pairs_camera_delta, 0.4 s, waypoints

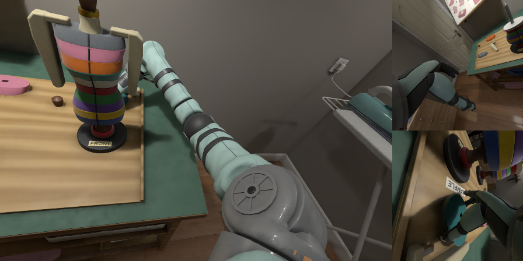R -284 -106 632, -56 39 73, -51 53 -68, 81, tips 14 -5 103, 22 115 88, 2 84 108. L -422 121 -225, -39 58 72, 69 70 -18, 74, tips 13 4 104, 18 -83 105, 4 -83 106. Base. Head -57 34. Camera 451, 27 -69 -68

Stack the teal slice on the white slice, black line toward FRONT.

R: position x=+5 y=-11 z=-10 rotation rx=-0.1 ry=+0.8 rz=-0.3 grip=-2 thumb thumb_x=-1 thumb_y=+8 thumb_z=+1 index index_x=+0 index_y=+2 index_z=-2 middle middle_x=+2 middle_y=-18 middle_z=+0 | L: position x=+0 y=-1 z=+1 rotation rx=+0.0 ry=+0.0 rz=+0.1 grip=+1 thumb thumb_x=-1 thumb_y=+0 thumb_z=+0 index index_x=+0 index_y=+0 index_z=+0 middle middle_x=+0 middle_y=+0 middle_z=+0 | base forward=+0 left=+0 turn_left=+0.0 | head pan=+0.5 tilt=-0.1
